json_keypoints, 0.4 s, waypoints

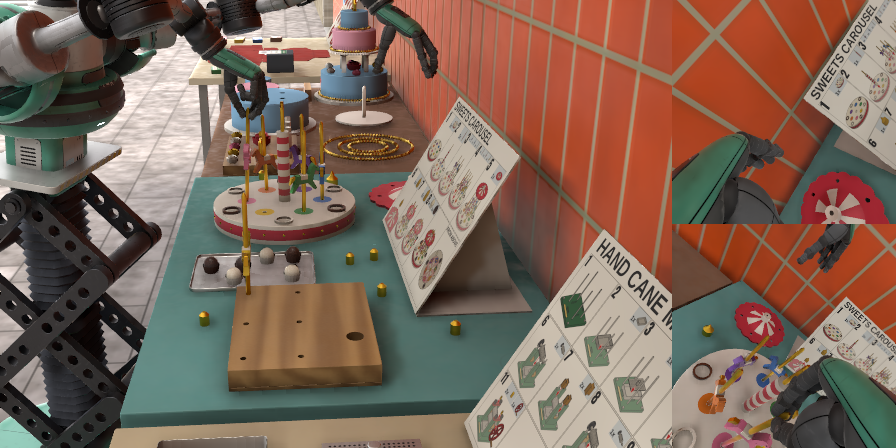R 359 123 198, 1 0 -100, 95 32 0, 1, tips 15 41 123, 21 56 126, 7 58 126, -10 40 66, -22 39 59. L 656 298 260, -1 0 -100, -98 20 1, 96, tips 15 12 123, 21 -106 124, 4 -106 125, -13 -107 122, -28 -104 102. Base. Camera 858 -1389 573, -19 91 -37, 98 20 -1
{"right": {"points": [358.4, 123.5, 317.6, 349.2, 119.7, 197.6, 369.0, 126.4, 197.6], "thumb": [15.3, 40.7, 122.8], "index": [20.6, 55.6, 125.7], "middle": [6.6, 57.6, 125.9], "ring": [-9.7, 40.1, 65.8], "little": [-21.5, 38.9, 59.5]}, "left": {"points": [656.5, 297.5, 380.2, 599.1, 309.2, 260.5, 712.7, 286.1, 259.9], "thumb": [15.1, 12.0, 123.1], "index": [21.1, -105.7, 124.2], "middle": [4.0, -106.2, 125.3], "ring": [-12.5, -106.9, 121.5], "little": [-28.1, -104.4, 102.2]}, "base": [0.0, 0.0, 0.000]}

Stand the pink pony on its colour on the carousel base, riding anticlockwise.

{"right": {"points": [358.4, 123.7, 312.6, 349.4, 119.9, 192.6, 368.7, 126.5, 192.7], "thumb": [16.1, 46.0, 120.7], "index": [20.3, 52.6, 124.8], "middle": [6.4, 55.8, 124.8], "ring": [-9.8, 40.3, 65.7], "little": [-21.4, 39.0, 59.5]}, "left": {"points": [656.6, 297.3, 380.2, 599.1, 309.1, 260.5, 712.8, 285.9, 259.9]}}
